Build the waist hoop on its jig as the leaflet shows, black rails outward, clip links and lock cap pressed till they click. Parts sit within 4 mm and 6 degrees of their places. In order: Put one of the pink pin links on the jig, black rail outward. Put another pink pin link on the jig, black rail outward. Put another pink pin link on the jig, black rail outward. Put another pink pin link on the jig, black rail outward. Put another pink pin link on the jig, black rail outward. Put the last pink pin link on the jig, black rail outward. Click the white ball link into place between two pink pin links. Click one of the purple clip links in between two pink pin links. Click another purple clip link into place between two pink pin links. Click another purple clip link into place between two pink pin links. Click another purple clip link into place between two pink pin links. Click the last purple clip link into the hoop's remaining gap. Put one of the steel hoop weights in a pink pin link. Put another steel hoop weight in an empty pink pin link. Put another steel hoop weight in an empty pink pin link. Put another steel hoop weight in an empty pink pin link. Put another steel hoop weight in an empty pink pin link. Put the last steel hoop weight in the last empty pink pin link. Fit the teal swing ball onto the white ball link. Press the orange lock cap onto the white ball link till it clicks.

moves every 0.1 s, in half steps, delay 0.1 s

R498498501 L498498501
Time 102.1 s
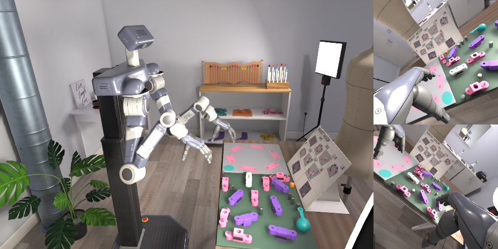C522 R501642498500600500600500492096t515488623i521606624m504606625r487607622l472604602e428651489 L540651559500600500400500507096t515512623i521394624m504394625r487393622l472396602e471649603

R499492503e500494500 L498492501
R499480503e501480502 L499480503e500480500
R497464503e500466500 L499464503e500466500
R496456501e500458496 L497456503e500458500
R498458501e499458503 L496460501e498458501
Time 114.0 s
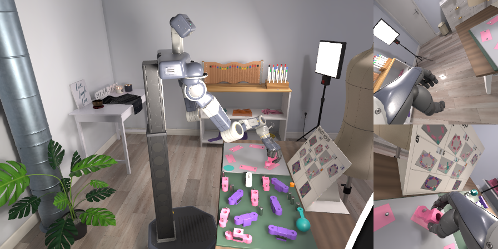C522 R617693574500600500558500418031t515523624i524569625m506569625r490542556l478541551e548630539 L537656713500600500402500480049t515485624i521421625m504421625r488421622l472419609e501644648

hold
hold
R497498496
hold
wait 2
R500504500
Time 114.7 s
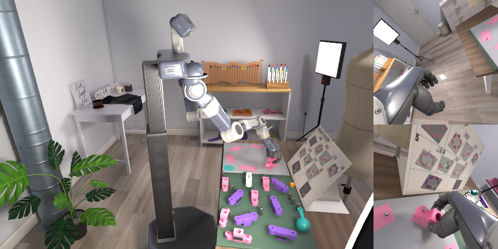C522 R617693574500600500558500418031t515523624i524569625m506569625r490542556l478541551e548630539 L537656713500600500402500480049t515485624i521421625m504421625r488421622l472419609e501644648

R500510500
R500512498
R500512498
R498514498
R498514498
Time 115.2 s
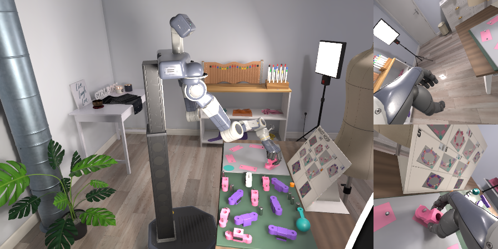C522 R617696574500600500557500418031t515523624i524569625m506569625r490542556l478541551e548630540 L537656713500600500402500480049t515485624i521421625m504421625r488421622l472419609e501644648

R498510498
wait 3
R498500498t501514497i499493498m500493498
R498498498t501500500i500500501m500499500
Rt500499500i500501500m500501500
R498498498t500498500i500503500m500503500
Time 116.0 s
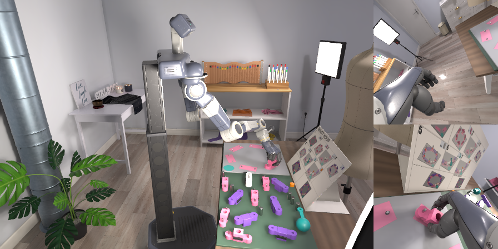C522 R617697574500600500558500418033t515522624i524570626m506570625r490542556l478541551e548630540 L537656713500600500402500480049t515485624i521421625m504421625r488421622l472419609e501644648

Rt500497500i500504500m500504500
Rt500493500i500507500m500507500r500499502l500499502
R500496498t500494500r500497503l501498503
R500490498t500497500r500499506l500499505
R498472498r500500504
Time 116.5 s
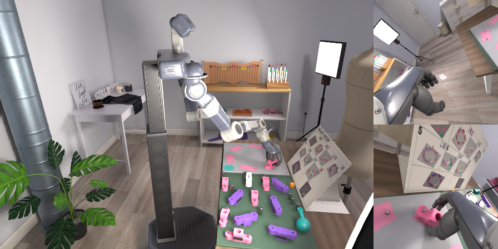C522 R617697574500600500558500418048t515515625i524578626m506578625r490540559l479539554e548630540 L537656713500600500402500480049t515485624i521421625m504421625r488421622l472419609e501644648

R495454497500498500500r500499503l500500502
R489436482500494500500r500500502l501500502e494504466
R477428463500490500500r500500502e481512446
R458452430500480500500r500500502l500500502
R439482405500472502500r500500502l500500502
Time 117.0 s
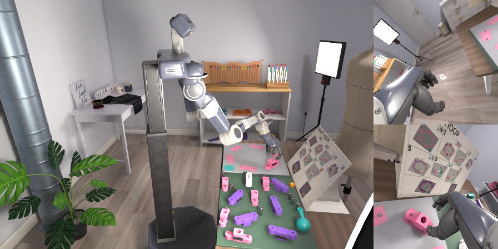C522 R614682568501600500563500422049t515515625i524578626m506578625r490540564l479539558e545631533 L537656713500600500402500480049t515485624i521421625m504421625r488421622l472419609e501644648

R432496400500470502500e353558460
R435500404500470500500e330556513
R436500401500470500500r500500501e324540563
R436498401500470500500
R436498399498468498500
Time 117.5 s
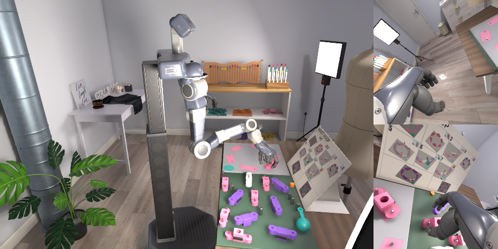C522 R597681541499600501582501442049t515515625i524578626m506578625r490540566l479539559e506645529 L537656713500600500402500480049t515485624i521421625m504421625r488421622l472419609e501644648

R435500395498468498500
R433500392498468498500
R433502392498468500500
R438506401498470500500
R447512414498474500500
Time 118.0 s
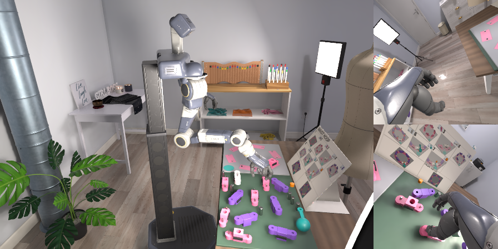C522 R579681513500600501595500468049t515515625i524578626m506578625r490540566l479539559e487642555 L537656713500600500402500480049t515485624i521421625m504421625r488421622l472419609e501644648

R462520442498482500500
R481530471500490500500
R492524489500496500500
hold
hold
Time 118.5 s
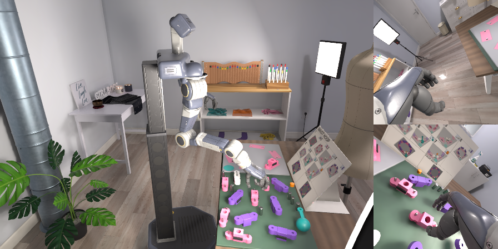C522 R573687502500600500598500480049t515515625i524578626m506578625r490540566l479539559e489642555 L537656713500600500402500480049t515485624i521421625m504421625r488421622l472419609e501644648

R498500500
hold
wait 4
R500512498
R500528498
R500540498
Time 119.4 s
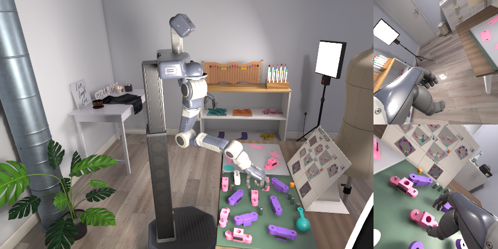C522 R573689502500600500598500480049t515515625i524578626m506578625r490540566l479539559e489642555 L537656713500600500402500480049t515485624i521421625m504421625r488421622l472419609e501644648

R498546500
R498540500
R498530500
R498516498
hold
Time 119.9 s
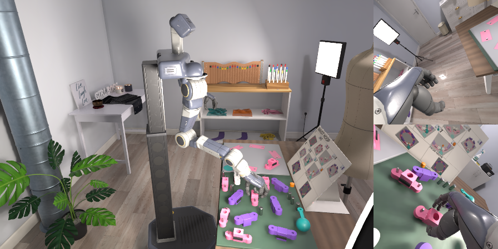C522 R573699502500600500598500480049t515515625i524578626m506578625r490540566l479539559e489642555 L537656713500600500402500480049t515485624i521421625m504421625r488421622l472419609e501644648

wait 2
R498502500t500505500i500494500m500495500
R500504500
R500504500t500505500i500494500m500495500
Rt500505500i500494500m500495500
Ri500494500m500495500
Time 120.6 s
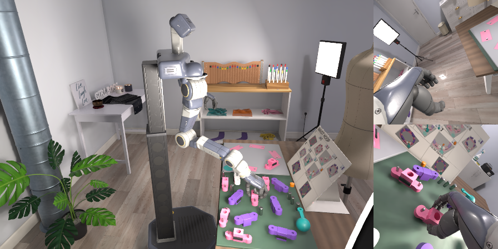C522 R573700502500600500598500480039t515519625i524572626m506573625r490540566l479539559e489642555 L537656713500600500402500480049t515485624i521421625m504421625r488421622l472419609e501644648

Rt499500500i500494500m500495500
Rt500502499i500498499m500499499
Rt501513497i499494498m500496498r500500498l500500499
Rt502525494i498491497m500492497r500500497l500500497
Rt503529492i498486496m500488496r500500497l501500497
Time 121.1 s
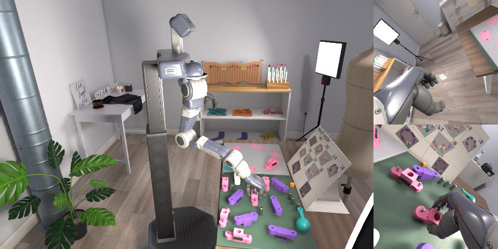C522 R573700502500600500598500480034t515520624i524569625m506569625r490540566l479539559e489642555 L537656713500600500402500480049t515485624i521421625m504421625r488421622l472419609e501644648

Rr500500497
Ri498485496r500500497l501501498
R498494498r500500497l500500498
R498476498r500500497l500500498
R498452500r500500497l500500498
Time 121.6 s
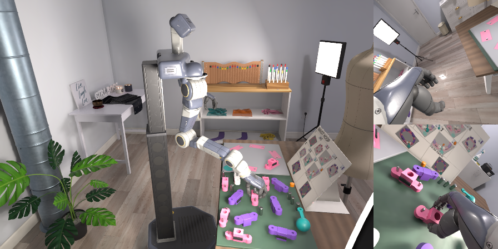C522 R573700502500600500598500480031t515522624i524569625m506569625r490540561l479540555e489642555 L537656713500600500402500480049t515485624i521421625m504421625r488421622l472419609e501644648

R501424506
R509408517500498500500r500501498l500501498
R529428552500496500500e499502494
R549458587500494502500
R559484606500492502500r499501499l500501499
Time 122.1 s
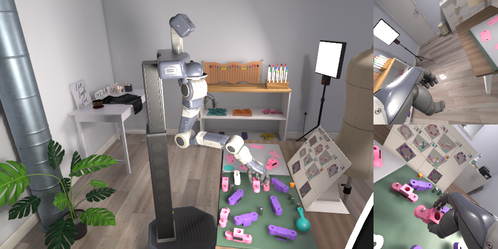C522 R576681508500600500598500481031t515522624i524569625m506569625r491541557l479541552e488642554 L537656713500600500402500480049t515485624i521421625m504421625r488421622l472419609e501644648

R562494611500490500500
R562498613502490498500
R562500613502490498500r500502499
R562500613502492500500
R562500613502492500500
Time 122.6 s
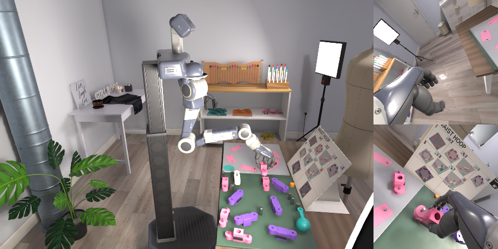C522 R593679538500600500599500490031t515522624i524569625m506569625r490542556l478542551e491645543 L537656713500600500402500480049t515485624i521421625m504421625r488421622l472419609e501644648

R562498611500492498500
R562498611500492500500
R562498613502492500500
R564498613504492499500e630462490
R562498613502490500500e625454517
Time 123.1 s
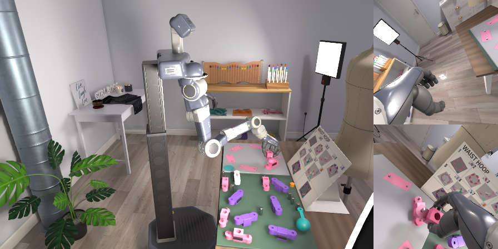C522 R611680569499600499600501498031t515522624i524569625m506569625r490543556l478542551e521642526 L537656713500600500402500480049t515485624i521421625m504421625r488421622l472419609e501644648

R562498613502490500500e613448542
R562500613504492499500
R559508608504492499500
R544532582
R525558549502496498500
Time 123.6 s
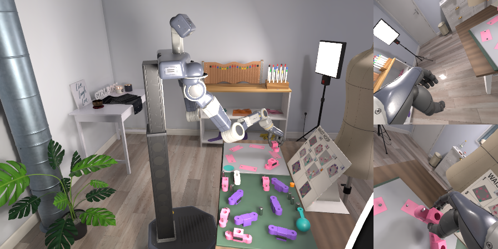C522 R628681600499600499600501506031t515522624i524569625m506569625r490543556l478542551e550628539 L537656713500600500402500480049t515485624i521421625m504421625r488421622l472419609e501644648

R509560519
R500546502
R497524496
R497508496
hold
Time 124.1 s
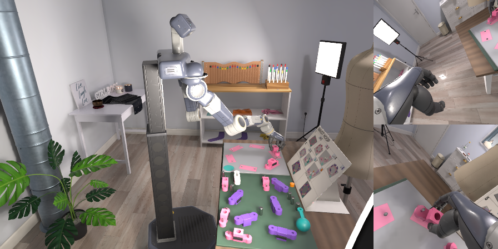C522 R632693607500600499600500508031t515522624i524569625m506569625r490543556l478542551e553624548 L537656713500600500402500480049t515485624i521421625m504421625r488421622l472419609e501644648

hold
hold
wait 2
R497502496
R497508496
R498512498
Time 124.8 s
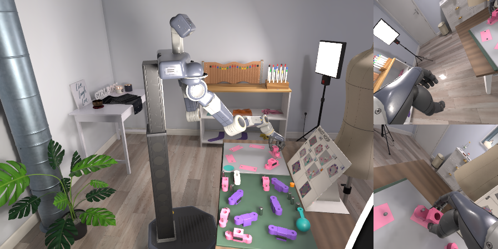C522 R632694607500600500600500508031t515522624i524569625m506569625r490543556l478542551e553624548 L537656713500600500402500480049t515485624i521421625m504421625r488421622l472419609e501644648

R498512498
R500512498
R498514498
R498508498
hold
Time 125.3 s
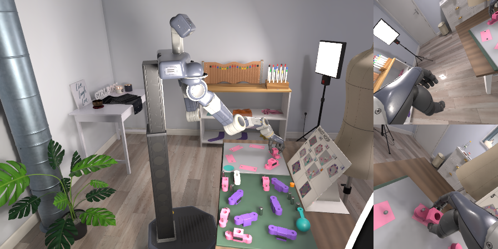C522 R632698607500600500600500508031t515522624i524569625m506569625r490543556l478542551e553624550 L537656713500600500402500480049t515485624i521421625m504421625r488421622l472419609e501644648

hold
Rt502514497i499493498m499494498
R497498496t500499500i500499500m500499500
Rt500498500i500501500m500501500
R498498498t500498500i500503500m500503500
Rt500497500i500504500m500504500
Rt500496500i500506500m500506500r500499502l500499501
R500494498t500497500m500504500r500497503l500500503
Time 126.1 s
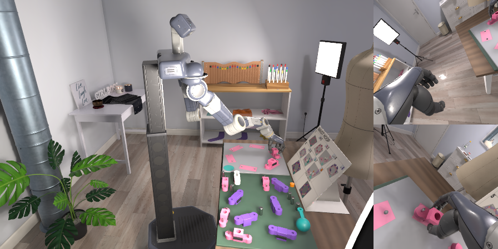C522 R632698607500600500600500508038t515519624i524572626m506572625r490543556l478542551e553624550 L537656713500600500402500480049t515485624i521421625m504421625r488421622l472419609e501644648

R500490498t500499500r500498506l500499503
R498470498r500499504l501498506
R495450495
R481434483r500500502l500500503e495510458
R460430468500502500500r500500502l500500502
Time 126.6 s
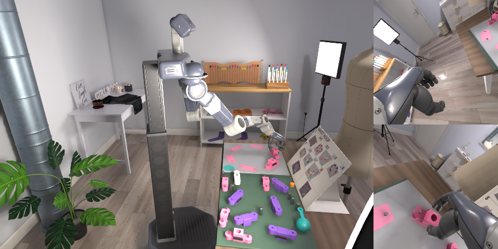C522 R632692607500600500600500508045t515517624i524577626m506576625r490540562l479539557e552625547 L537656713500600500402500480049t515485624i521421625m504421625r488421622l472419609e501644648

R432454445500506502500r500500502
R408482424500508502500r500500502
R394496417500508502500r500500502
R392500415500508500500r500500502
R395502419498508500500
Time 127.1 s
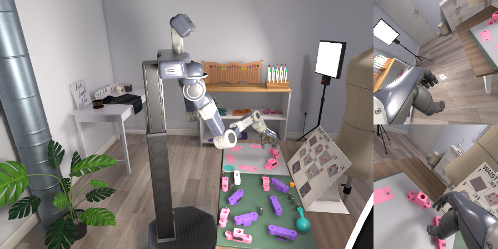C522 R613681591500600501600500502045t515517624i524577626m506576625r490540565l478539559e534638530 L537656713500600500402500480049t515485624i521421625m504421625r488421622l472419609e501644648

R399502422498508502500
R406500427500508502500
R411498432500508500500
R409500430498508500500e346472587
R401502421498508500500e359452577
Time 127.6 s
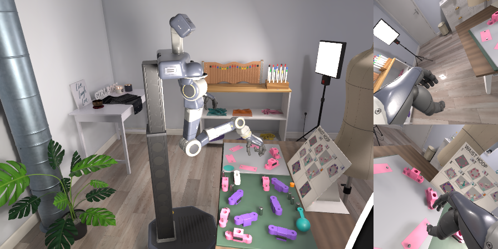C522 R587681571500600502600500495045t515517624i524577626m506576625r490540566l478539559e490645540 L537656713500600500402500480049t515485624i521421625m504421625r488421622l472419609e501644648

R394502417498508502500e370440549
R392502415498508502500e385436514
R394502415498508500500e394430498
R396502414498508500500
R403504421500508500500
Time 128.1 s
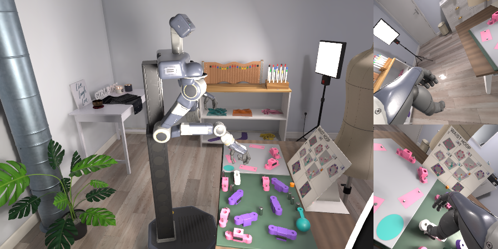C522 R559681549500600501599500487045t515517624i524577626m506576625r490540566l478539559e455628550 L537656713500600500402500480049t515485624i521421625m504421625r488421622l472419609e501644648

R415510431500508500500
R439518450
R467530471
R486530488498502502500
hold
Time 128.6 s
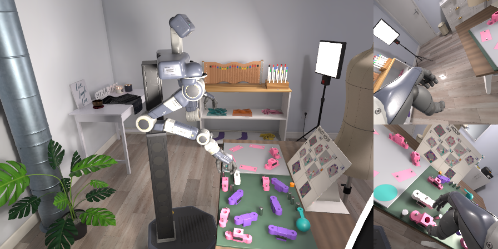C522 R540685533500600501598500482045t515517624i524577626m506576625r490540566l478539559e440613545 L537656713500600500402500480049t515485624i521421625m504421625r488421622l472419609e501644648

hold
hold
hold
hold
R500500498
hold
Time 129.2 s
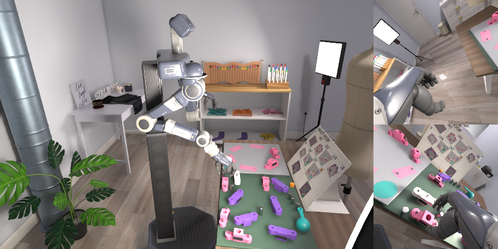C522 R539687533499600500598501481045t515517624i524577626m506576625r490540566l478539559e440613546 L537656713500600500402500480049t515485624i521421625m504421625r488421622l472419609e501644648

hold
R500510498t500501500i500499500
R502520500502500498500t500508499i500496499m500497499r500500499
R502530500t500503500i500498500m500498500r499500500
R500534498t500509498i500495499m500496499r500500499l500500499
R500532498t500498500i500500501m500500501r500500501l501500500
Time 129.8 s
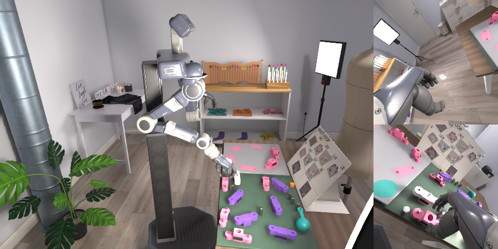C522 R540691533500600501598500482038t515521624i524574625m506574625r490540566l478539559e441614545 L537656713500600500402500480049t515485624i521421625m504421625r488421622l472419609e501644648

R500524498i500501500
Rl500500501
hold
hold
R498504500t500504500i500496500m500494499
